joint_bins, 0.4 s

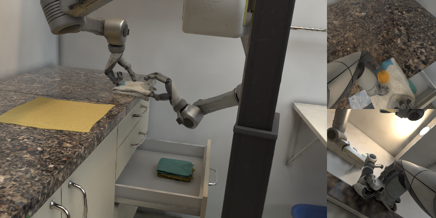R joints -31 -1 12 91 161 -76 -149, 350 -226 445, 98 20 6, -6 -1 100, 34, tips 15 28 133, 25 81 135, 7 75 135, -11 77 131. L joints 64 11 -76 81 -119 67 -83, 433 -206 452, -51 -37 -77, -82 -4 56, 33, tips 13 -17 134, 16 -84 136, 7 -47 80, -11 -44 71. Torso joints 848. Base. Camera -152 1000 742, 31 -91 -28, -93 -35 8

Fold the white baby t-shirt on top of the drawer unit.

120 129 123 148 122 154 133 98 128 128 128 128 128 128 128 128 128 128 128 128 128 128 128 128 128 128 128 81 128 128 128 129 128 128 128 128 128 128 128 128 128 128 128 128
